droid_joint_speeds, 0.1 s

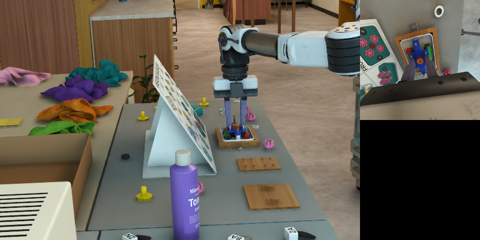R joints -54 83 97 128 100 89 29, 605 -72 48, 0 1 -100, -97 24 0, 26. Torso joints 577. Base. Camera 1100 1297 497, -23 -93 -29, -97 26 -4

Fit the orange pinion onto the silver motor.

[0.48, 0.08, -0.23, -0.14, -0.21, 0.11, -0.32, 0.76, 0.000, 0.000, 0.000, 0.00]
